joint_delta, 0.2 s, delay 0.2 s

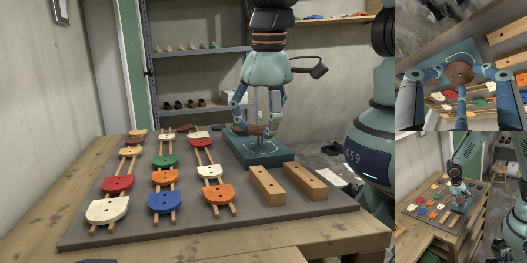R joints -16 11 128 -20 37 0, 343 57 89, 2 -17 -99, 85 51 -7, 53, tips 0 -37 147, 28 17 146, -29 18 147. Torso joints 274. Base. Camera 525 537 229, -10 -96 -28, -99 12 -7

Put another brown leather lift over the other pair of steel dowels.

R501515504493482508485t500517495i482488493m520487492 B500500500
